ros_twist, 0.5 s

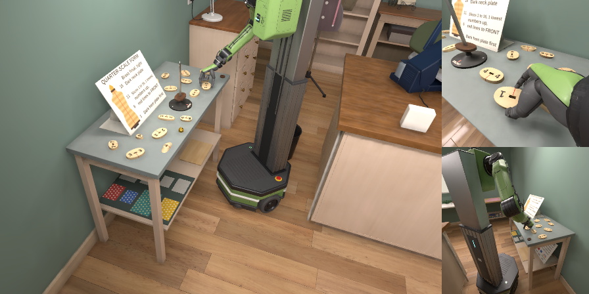R 264 -295 799, 27 41 -87, 84 -54 1, 34, tips 15 12 125, 15 78 125, 6 43 67, -10 40 60. Base. Camera 1098 1340 1811, -40 -66 -64, -88 47 6

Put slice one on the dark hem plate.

twist: {linear: {x: 0.031, y: -0.088, z: 0.075}, angular: {x: -0.04, y: 0.30, z: -0.34}}
gripper: {position: 0.019}
thumb: {thumb_x: 0.000, thumb_y: 0.000, thumb_z: 0.000}
index: {index_x: 0.000, index_y: 0.000, index_z: 0.000}
middle: {middle_x: 0.000, middle_y: 0.002, middle_z: -0.007}
ring: {ring_x: 0.000, ring_y: 0.002, ring_z: -0.003}
cmd_vel: {linear: {x: 0.000, y: 0.000}, angular: {z: 0.000}}
